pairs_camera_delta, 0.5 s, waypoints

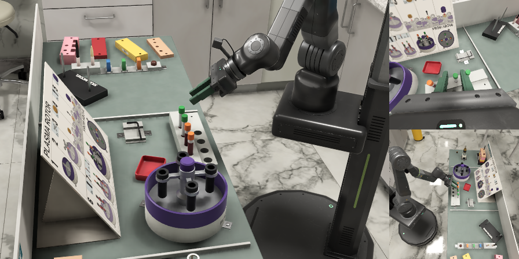R 0 -92 1487, -78 52 34, -1 -56 83, 29. Base. Camera 932, 4 -83 -56

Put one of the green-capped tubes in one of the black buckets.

position x=-10 y=+18 z=+18 rotation rx=+0.1 ry=+0.1 rz=+0.1 grip=-3 | base forward=+0 left=+0 turn_left=+0.0
